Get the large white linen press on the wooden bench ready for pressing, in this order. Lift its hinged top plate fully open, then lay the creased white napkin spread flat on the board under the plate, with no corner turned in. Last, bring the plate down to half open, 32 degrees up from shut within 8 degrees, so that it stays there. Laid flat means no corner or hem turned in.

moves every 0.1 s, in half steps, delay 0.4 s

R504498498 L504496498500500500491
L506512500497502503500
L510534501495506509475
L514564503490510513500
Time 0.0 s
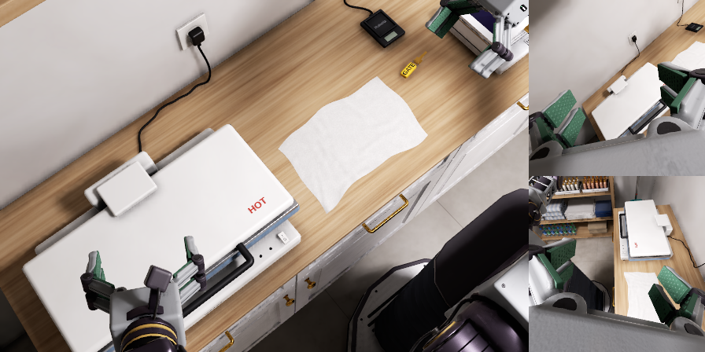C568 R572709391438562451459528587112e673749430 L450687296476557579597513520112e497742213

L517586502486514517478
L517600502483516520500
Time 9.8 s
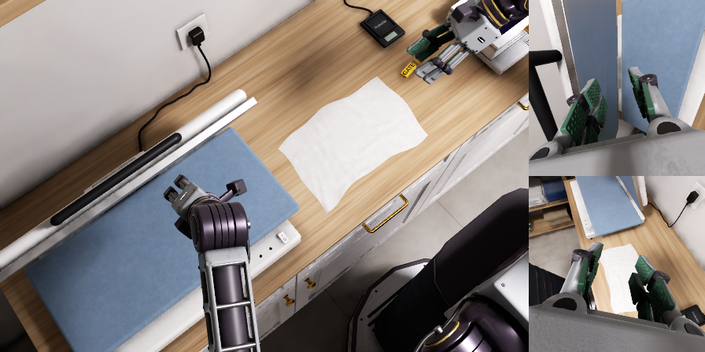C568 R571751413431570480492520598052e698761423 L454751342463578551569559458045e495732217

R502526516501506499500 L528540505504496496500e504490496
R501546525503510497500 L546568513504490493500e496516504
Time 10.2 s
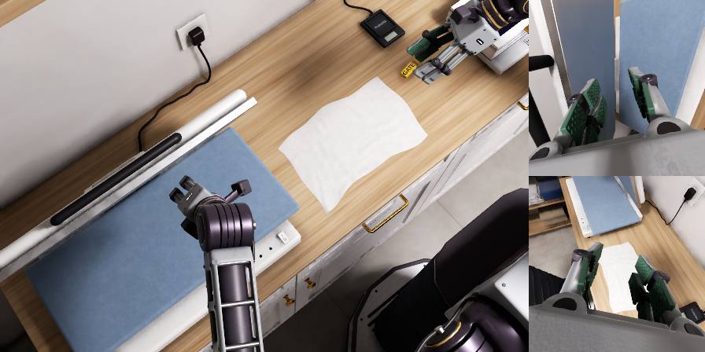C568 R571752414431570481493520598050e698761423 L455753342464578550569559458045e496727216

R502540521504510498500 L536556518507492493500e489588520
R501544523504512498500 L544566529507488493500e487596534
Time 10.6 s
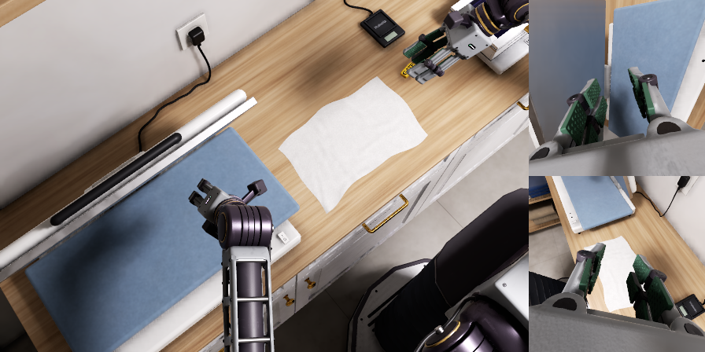C568 R570762420431572488502518598045e702762421 L463767346465579550575556465045e494735217

R501560534506514497500 L548574557507486490500e499614568
R502556532506514497500 L547566564508486488500e506606575
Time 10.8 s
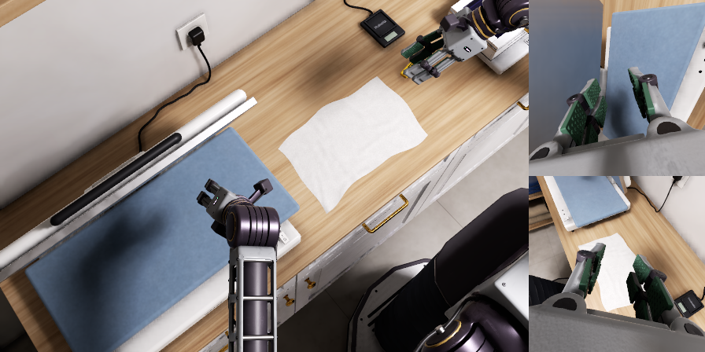C568 R570767422431572492506516599045e703763420 L467775349465579551578554470045e493745220

R504558531504516498500 L545562568508484488500e509594578
R501558531504516498500 L541554575510482487500e509578586
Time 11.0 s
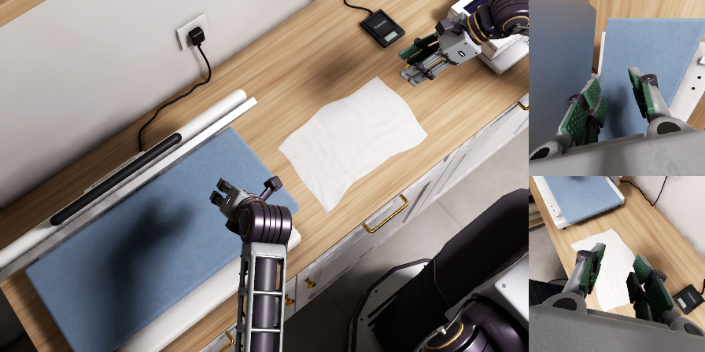C568 R570774426432573496511515598045e704764419 L472783354466579551582552475045e492757226

R501560531506514497500 L539546581510482487500
R501558531506514497500 L536538587510482487500
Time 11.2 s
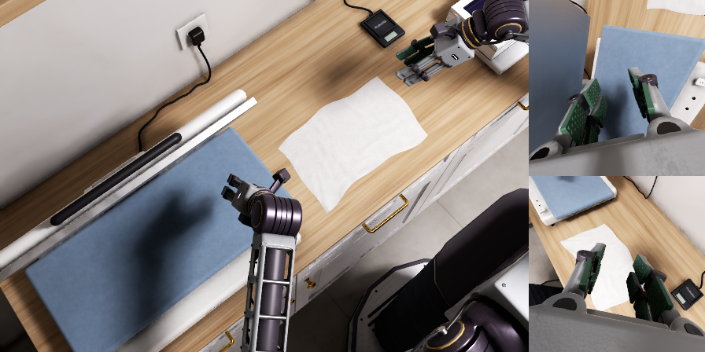C568 R570781429433574501516513598045e705765418 L477791362466579552585549481045e493768234

R501558531506514497500 L533532590511480486500
R501556531506516497500 L530526593514476483500
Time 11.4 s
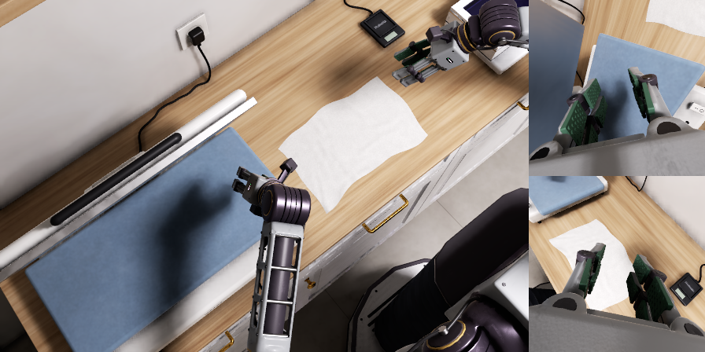C568 R570787433434574506522512597045e705767418 L482798370467579552588545488045e494777243

R499558530506516497500 L530520593515476481500
R499558530504514498500 L530518581514474480500
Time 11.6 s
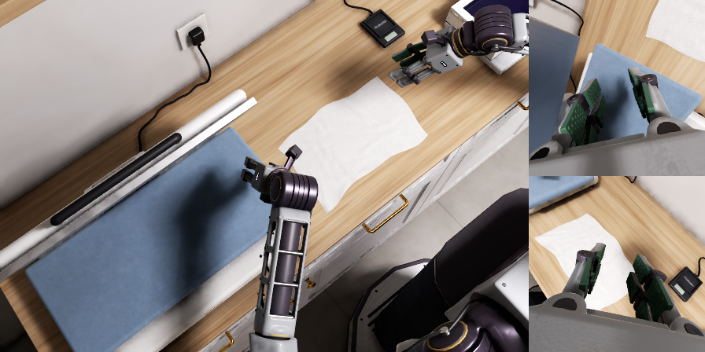C568 R570794437435575511527509596045e705769417 L486802380467579552591541496045e496784253

R502558530503514497500 L530520567514474480500
R501556528504514496500 L532528547515474481500
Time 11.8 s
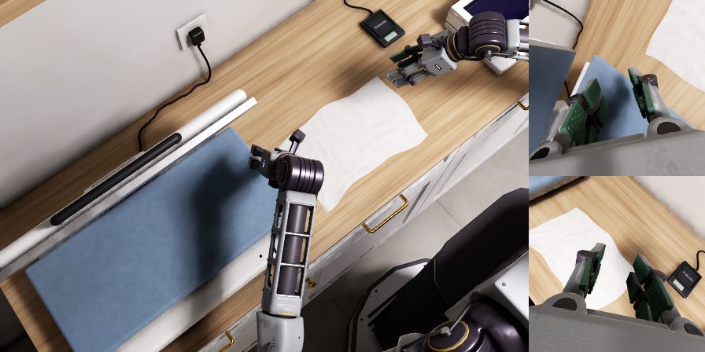C568 R569801441437576516533507594045e705771416 L489806391468578553594535506045e499790264

R498554528506514497500 L536538529515472481500e520516522
R499550524504514498500 L538550509514472480500e518518501
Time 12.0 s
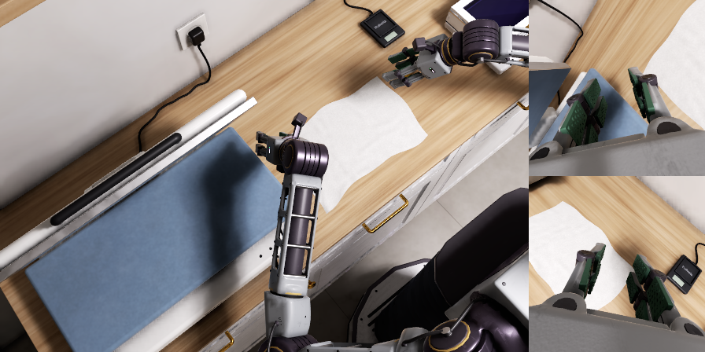C568 R569808444438576521538505592045e704773416 L493808400469578554595527516045e503794273

R500542520504512498500 L538554495514476480500e515518487
R500528514504508498500 L535550486511482486500e505510480
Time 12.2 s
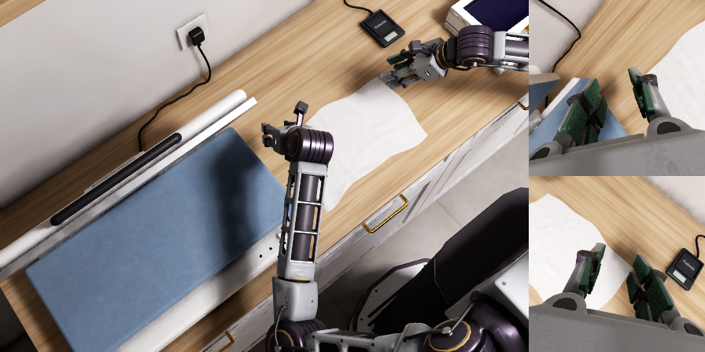C568 R569814448441577525543504590045e702776415 L496811407469578555595519527045e507797279

R500520508501506499500 L524534487508486491500e504506484
R500508503 L513516490
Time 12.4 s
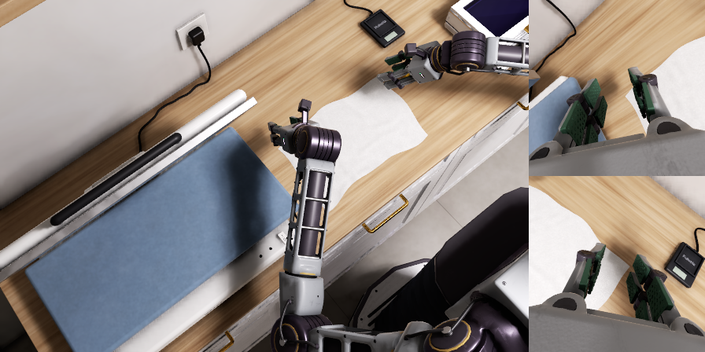C568 R569821451443577529547502588045e701778414 L501816408469577555592510538045e508798279

hold
L500498497
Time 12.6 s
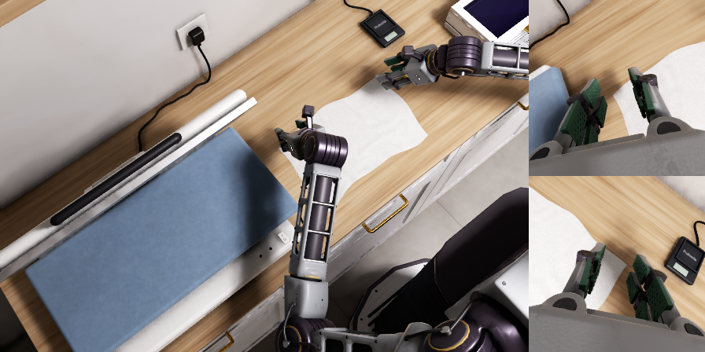C568 R569824453444577532550501587045e700780414 L505823407469577556589503545045e509800277

L501498499500500497500
hold
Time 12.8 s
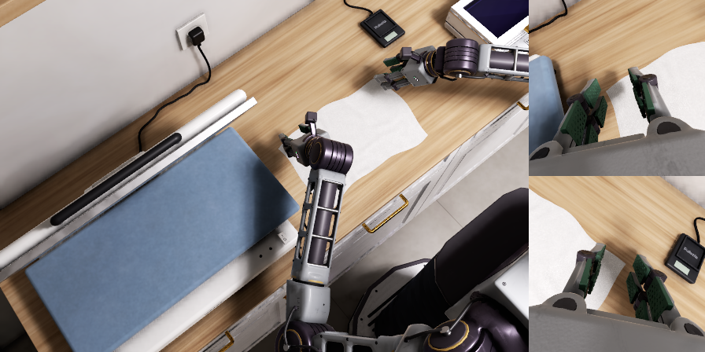C568 R569826453445577532551501586045e699780413 L506825406469576557588501547045e510801276

L500496497500500500500
hold
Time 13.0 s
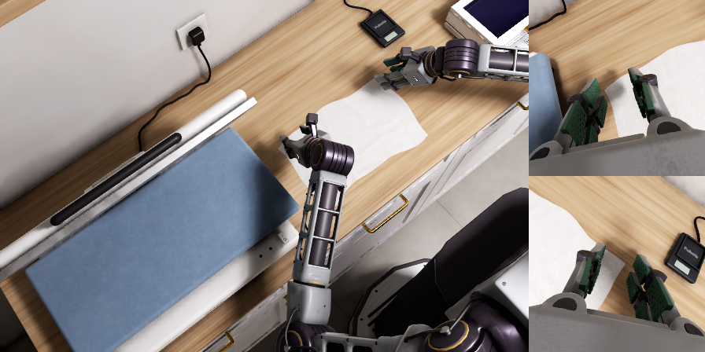C568 R569826454445577532551501586045e699780413 L506825406469576557588501547045e510801275

hold
L500498497
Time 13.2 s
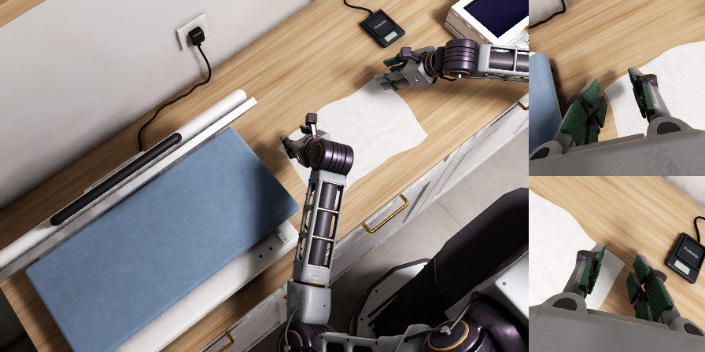C568 R569826453445577532551501586045e699780413 L506825406470577557588499547045e510801275

R500494497 L498498496
hold
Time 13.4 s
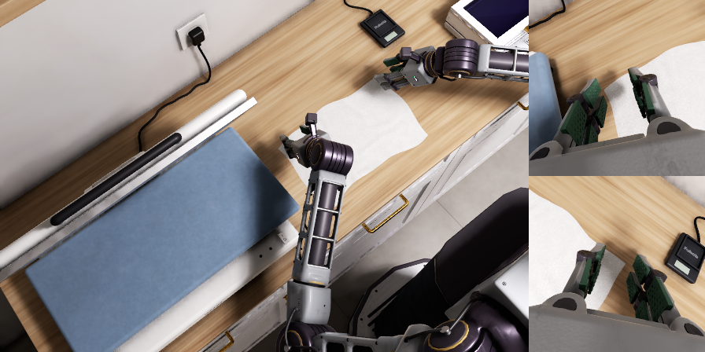C568 R569826453445577532551501586045e699780413 L506825406470577557588500547045e510801275

hold
hold
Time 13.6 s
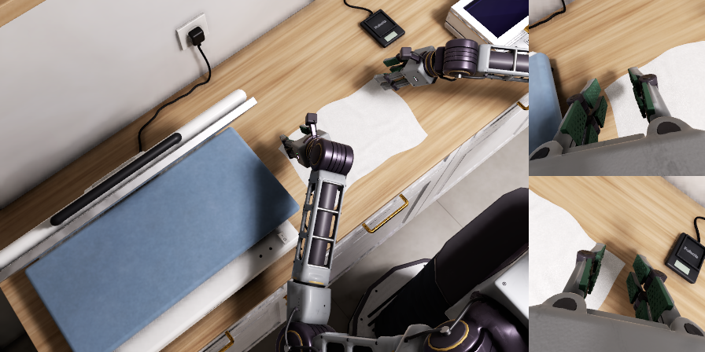C568 R569826453445577532551501586045e699780413 L506825406470577557588500547045e510801275

R489512503503500500497 L495512509500500500496
R476528508 L486528520500500500492
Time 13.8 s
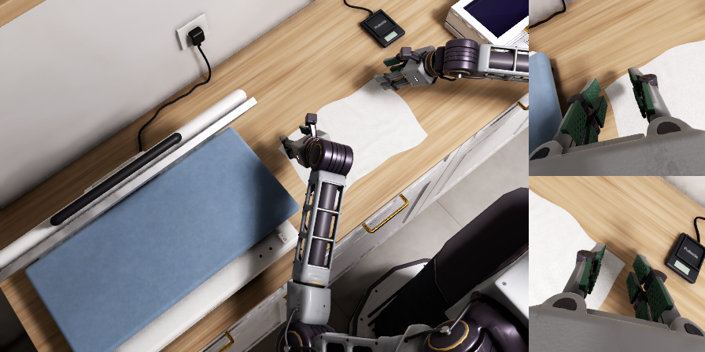C568 R569825453445577532551501586045e699780413 L506825406470577557588500547045e510801275

R469536509500500500494 L484536526
R471536511 L484536523
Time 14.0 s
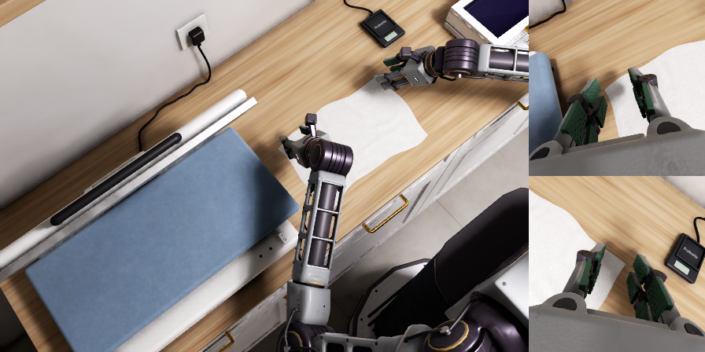C568 R569825453445577532551501586045e699780413 L506825406470577557588500547045e510801275

R479530505 L490532516
R492526500 L497526506
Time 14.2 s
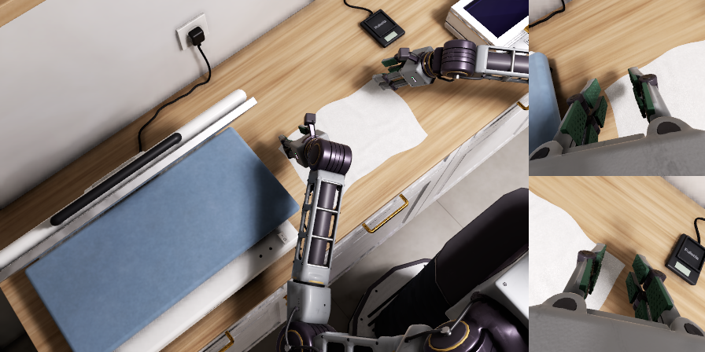C568 R566829454445577533551500586042e696782413 L505828408470577556588500547038e510801277

R499522499 L501524499
R500520497500500500491 L501522496501500501492
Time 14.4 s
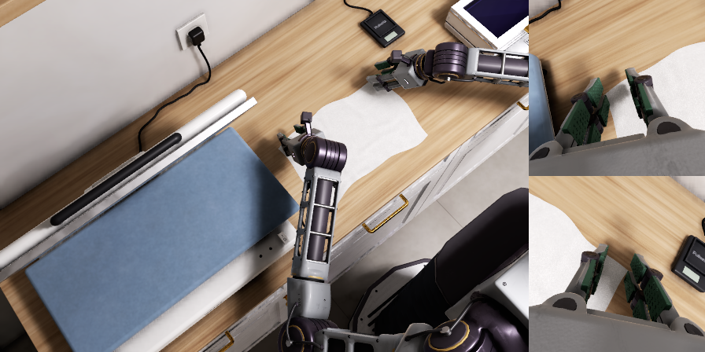C568 R563833456445577533551500586038e692785413 L503833412470577556588500547037e511801279

R500512494 L503516497500500500500
R498512490500500500490 L506514500499500499490
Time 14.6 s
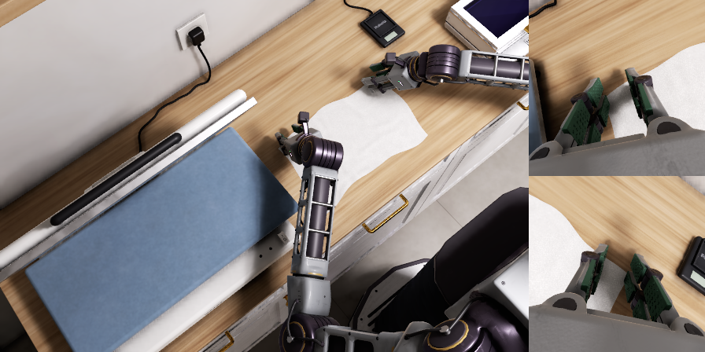C568 R561837456445577533551500586038e691786412 L502836413470577556588500547037e512802280

R497512492 L509514503499500499490
R497512492499500499490 L509514503499500499490
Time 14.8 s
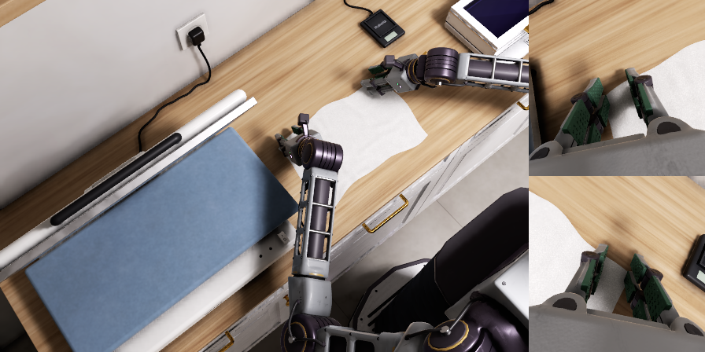C568 R561838456445576533551500586030e690787412 L502837413469576557588500547035e512802279

R497512492 L507514501497500497492
R497510492499500499493 L506514500497500497492e497498506
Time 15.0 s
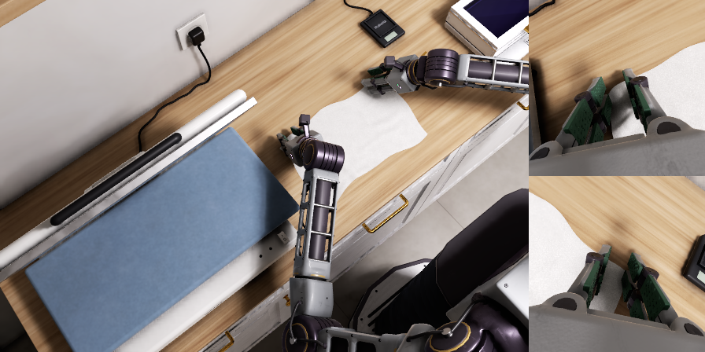C568 R561838456444576533551500586022e690787412 L503837413469576557588501547025e513802280

R497512489499500499494 L507514501499500499494e494496506
R497510489 L507514501e497496506
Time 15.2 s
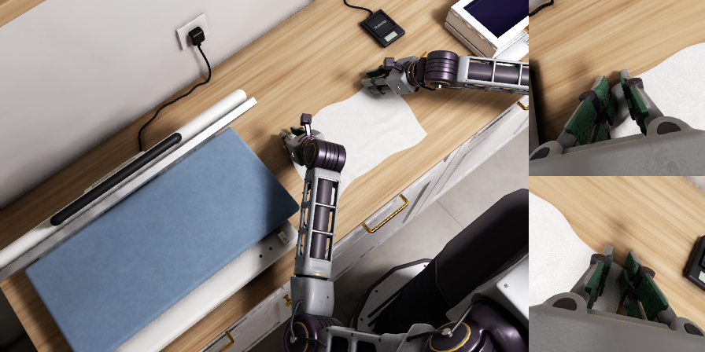C568 R561838455444576533551500586013e690787412 L504837413469576557588501547016e513803280

R498510490499500499495 L508514500e500498506
hold
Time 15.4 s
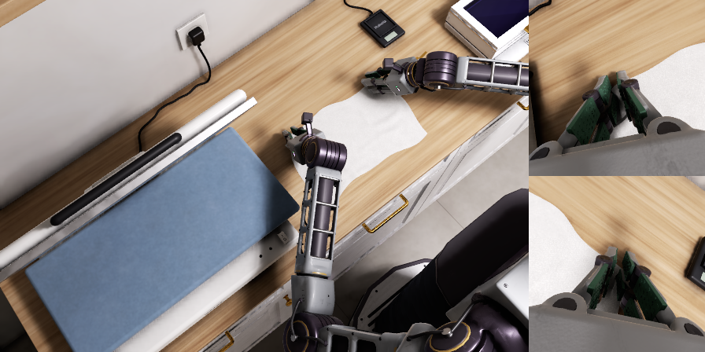C568 R560838454444576533551500586004e690788412 L505837414469576557588500547006e513802281

L504514498
hold
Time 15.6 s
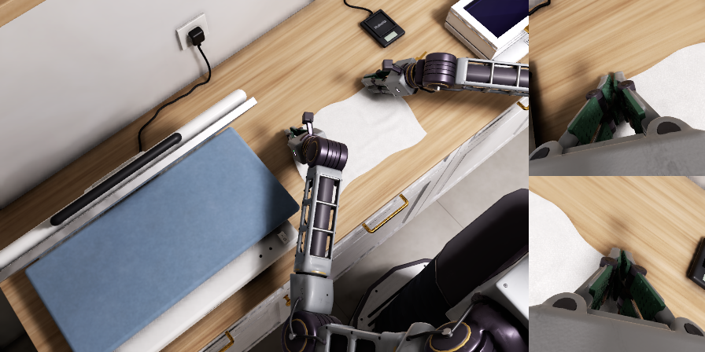C568 R560838454444576534551500586003e689788412 L505837414469576557588501547005e512802281

R500510497
hold
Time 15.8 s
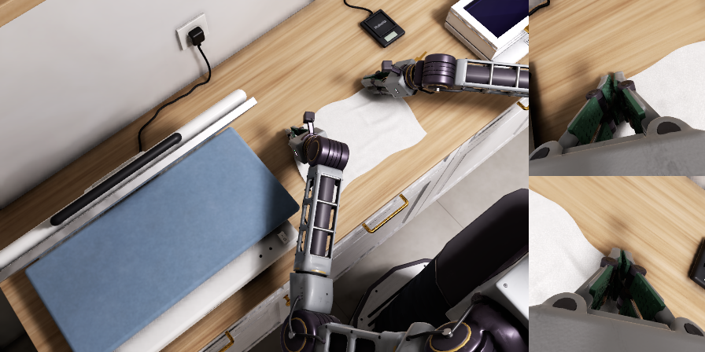C568 R560838453444576534551499586001e689788411 L505837414469576557588501547005e512801282

hold
R503496494 L506500494
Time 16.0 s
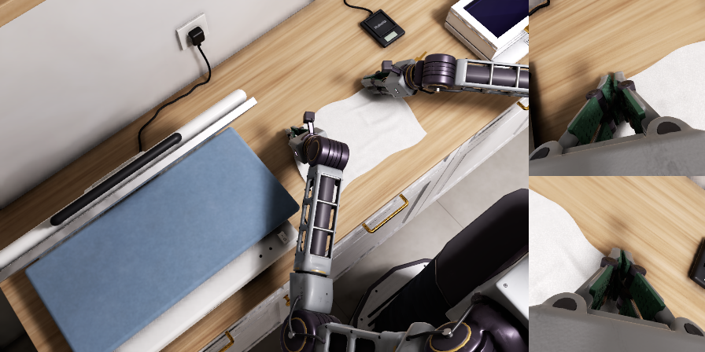C568 R560838453444576534551499586001e689788411 L505837414469576557588501547005e512801282

R505476489 L508478491
R508448486 L508448488
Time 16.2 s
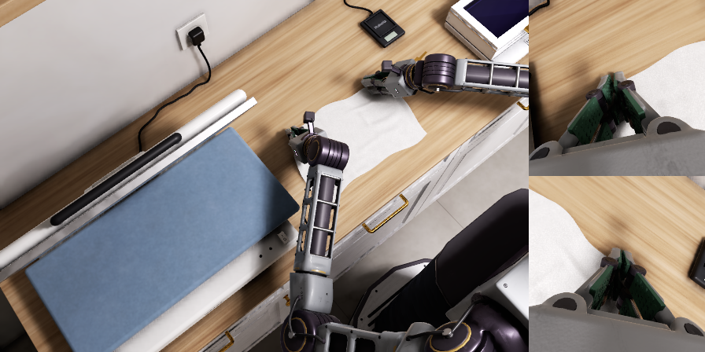C568 R559838453444576533551500586001e689788412 L505837414469576557588501547005e512801282

R511422483 L511420483
R515410476 L514408474
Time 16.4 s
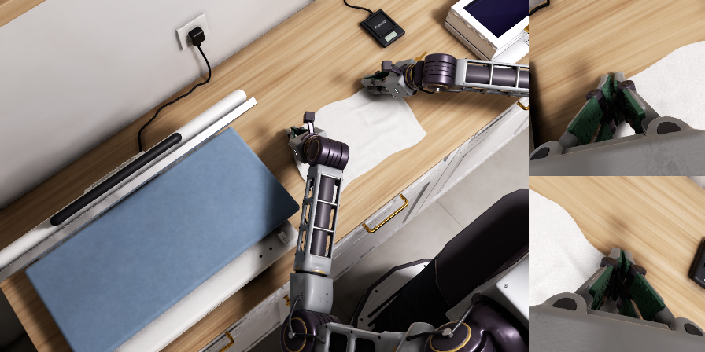C568 R560838453445576533551500586001e689788412 L506837414469576557588501547005e512801281

R515406467500498500500 L516404469501500501500
R516404463501498501500 L516402463
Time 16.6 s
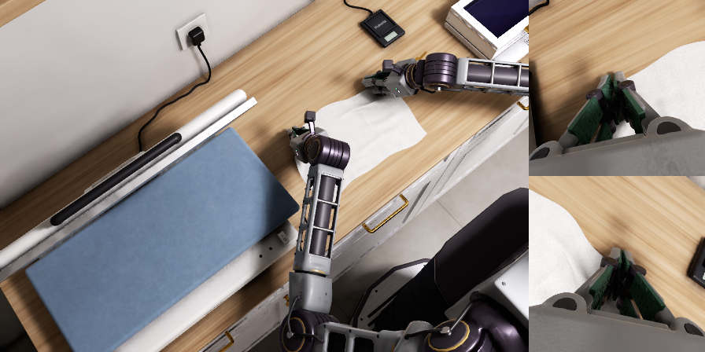C568 R560834452445576533551500586001e691787412 L506833414470577557588500547005e511801281

R516400460501496501500e514470514 L515400459503500500500
R517398456501496501500e513466515 L516396454504500501500
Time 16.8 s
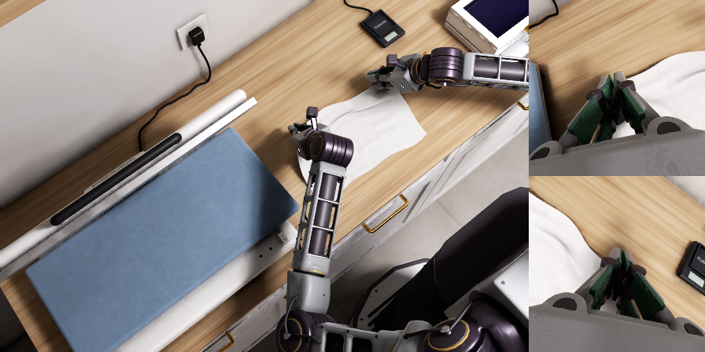C568 R562824450444576533551500586001e693784413 L508823411470576557588500547005e509799280

R517398453500496503500 L516396454
R516398452500496503500 L516396454501500501500
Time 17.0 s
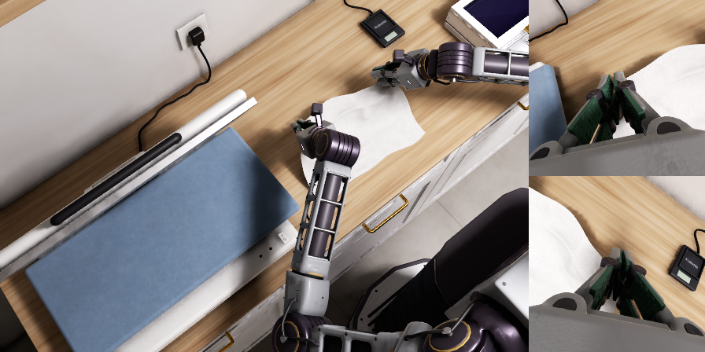C568 R564814446444576533551500586002e695781414 L510813407469576558588500547005e507797279

R513398452503496503500 L514398450501500501500
R506402445503496503500 L504402443503500503500e460450490
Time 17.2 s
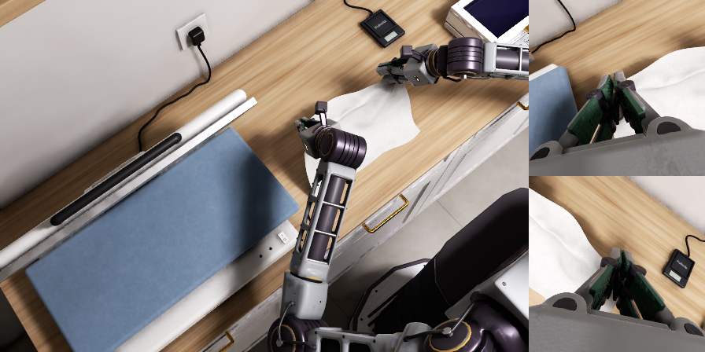C568 R565803441443575533549500587002e697777416 L511802402469575559588500547005e504795277

R494408436502496504500 L493408435503500503500e456446474
R476420427500496503500 L476420427504500501500
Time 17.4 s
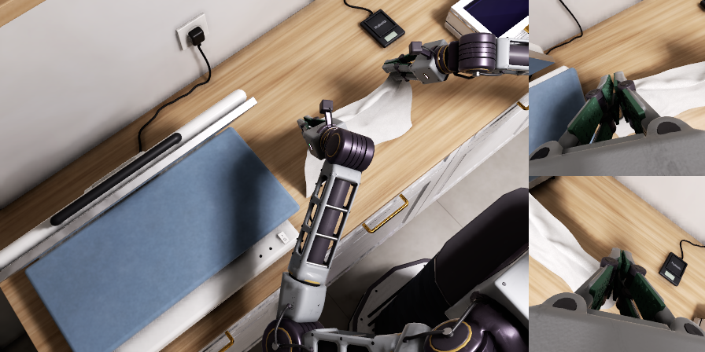C568 R567792436441574532548500588002e699774417 L513791398469574560588500547005e502792277

R459436422501496501500 L461436422e480476440
R446454418503496503500 L446456418501500501500e490486421
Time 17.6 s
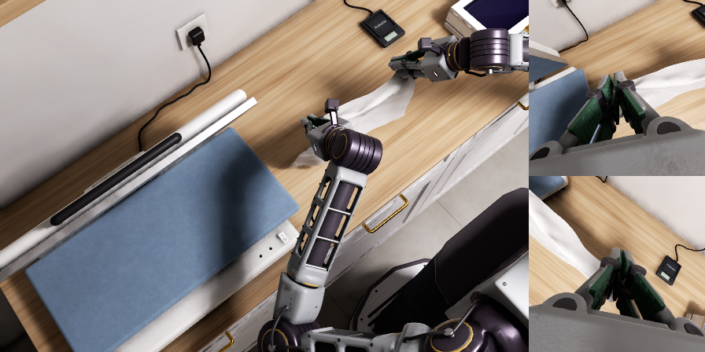C568 R568782431440573532547500588002e698772419 L514781392468573561588500547005e498788276

R436470417502496504500 L434472418503500503500e495482398
R435484424502496504500 L433486425e499474391
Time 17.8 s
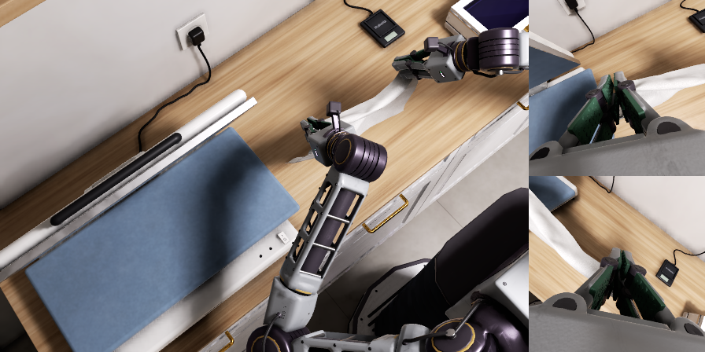C568 R566773423438572532546500589002e692771421 L512772384467571562588500547005e494783271

R442492436503496503500 L441492435501500501500e503470401
R449498446 L448498445501500501500
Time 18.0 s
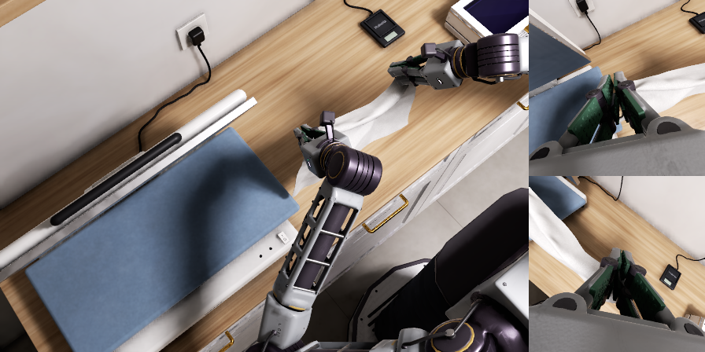C568 R560768415437571531545500589002e682772422 L506767376467571563588500547005e493782262

R455500452500498503500 L455500452501500501500
R458498454 L459496456e520496442
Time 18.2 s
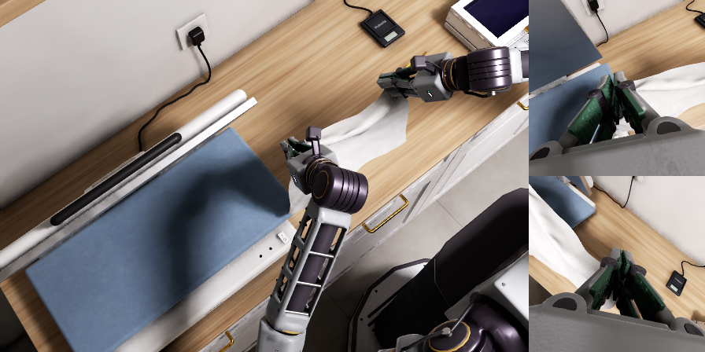C568 R553767406436570531544500590002e671773423 L499766367467570563589500546005e493779250

R461498457500498503500 L461496457501500501500e532530467
R459498456 L457498456e542556482
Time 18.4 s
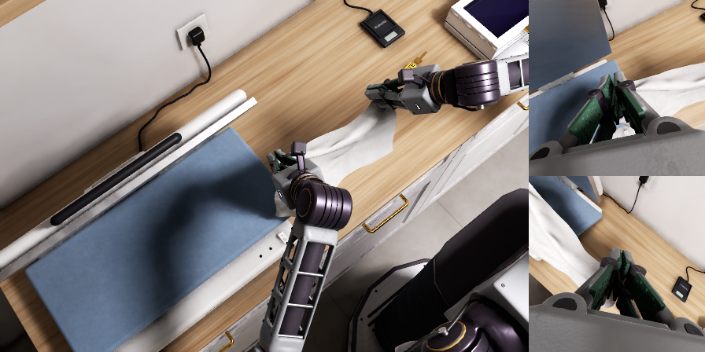C568 R546767400435570531543500590002e663774422 L493766361467569564589499546005e494775239

R449500446502496504500 L446500446501498501500e551564485
R438500435 L435500435502498504500e552552475
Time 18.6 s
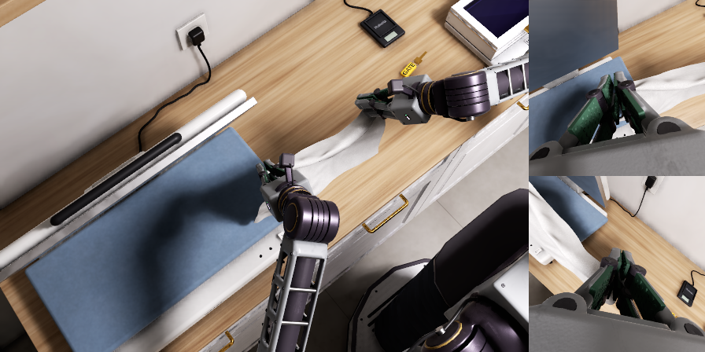C568 R541767395435569530542500591002e656774421 L488765356467569565589499546005e496774232

R429500427502496504500 L429502427
R426498421502496504500e414478471 L425502422501498501500
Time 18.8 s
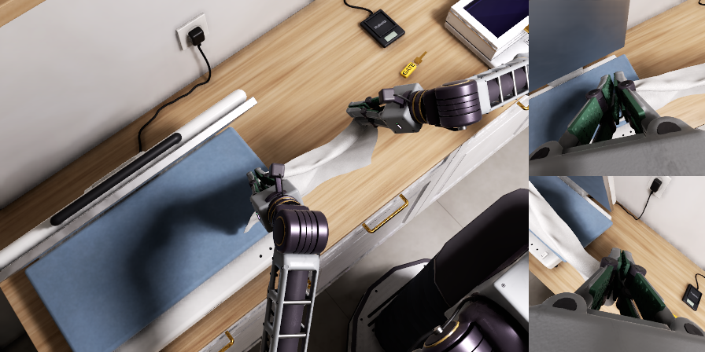C568 R537767390434569530542500591002e650774419 L483766351467568565589499546005e501780229

R428498422502496504500e419458475 L425500422504498501500
R426498424502496504500e423454473 L425500425503500503500
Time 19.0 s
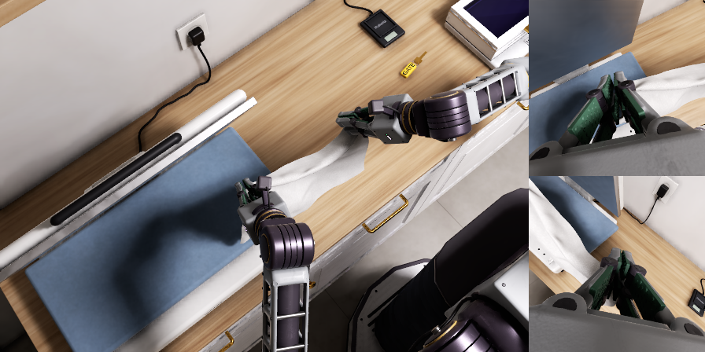C568 R529767384433568530541500591002e641774417 L476766344466567566589500546005e507786226

R428500425502496504500e426450471 L425500425
R429504427502496504500e430462461 L426504427501500501500
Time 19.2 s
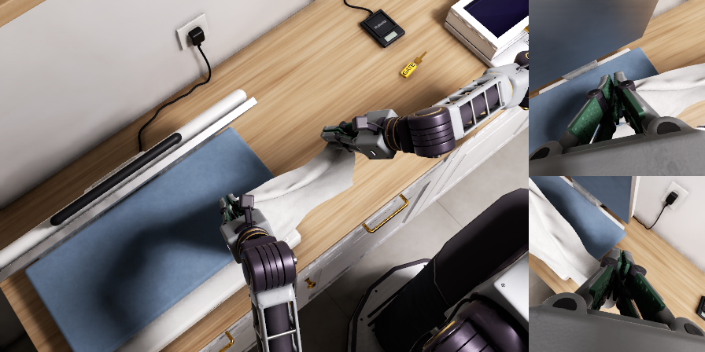C568 R521768375432567529540500592002e632772413 L467766336466567566589500546005e513790223

R436508434e438462460 L433508434
R442512442e445462462 L441514441501498501500
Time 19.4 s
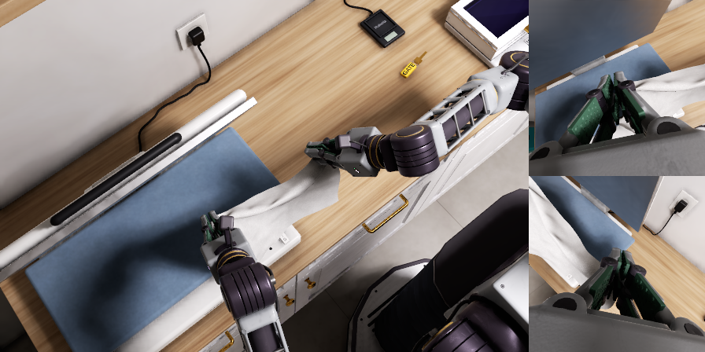C568 R512768367431566529539500592002e623767410 L458767327465565567589500546005e517793221

R448518447499498501500e453458466 L448520447
R452522452e455452466 L451522453
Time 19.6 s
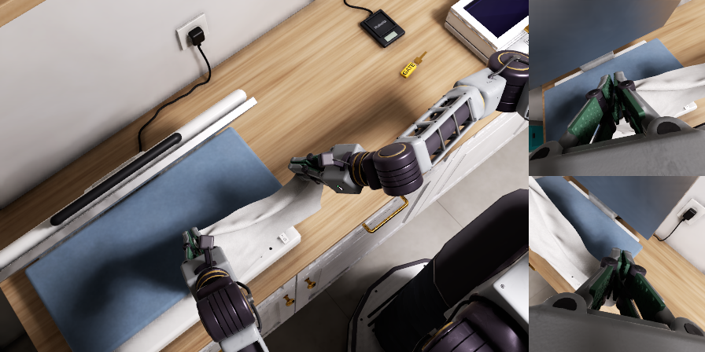C568 R504769359430565529538499593002e615762406 L450767319465565568589500546005e519794220

R461518463e465452472 L460518461
R471516472e474470475 L471516470
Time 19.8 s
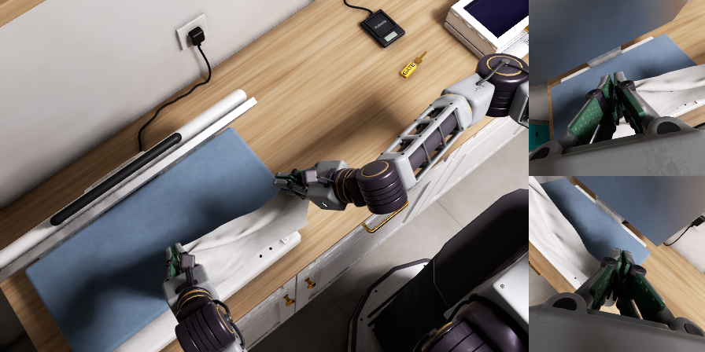C568 R497770352429565529537499593002e609758402 L443769313465564568589499546005e521795220

R486508486 L484508482
hold
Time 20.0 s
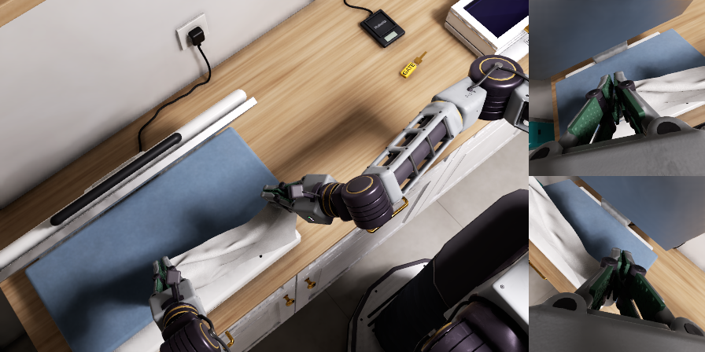C568 R491773346429564529537499593002e604752398 L437772307465564568589499546005e522795219

R504496501
hold
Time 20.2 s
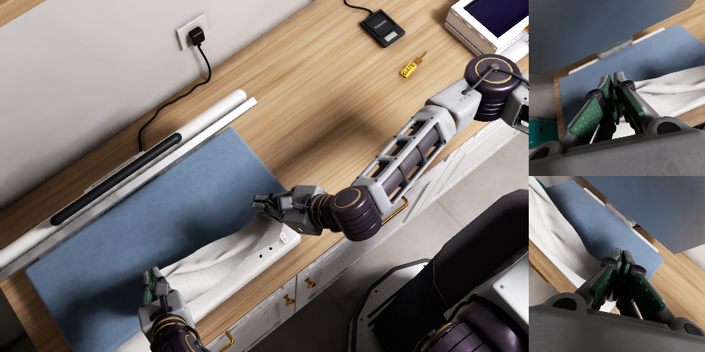C568 R487775343429564529537499593002e601749395 L433774304465564568589499546005e522796219

hold
hold
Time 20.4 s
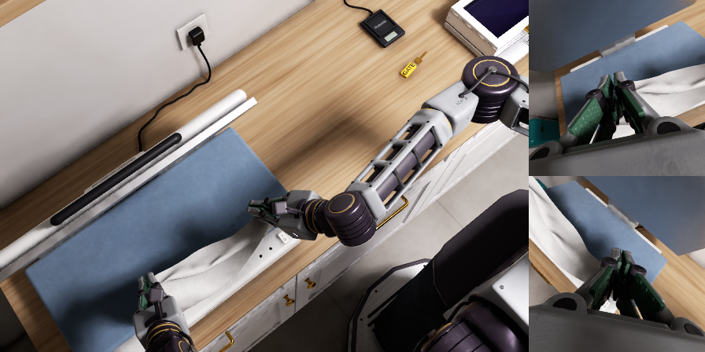C568 R486776342429564528537500593002e600749395 L432775303465564568589499546005e522796219

R504498498
R506498500 L506496500
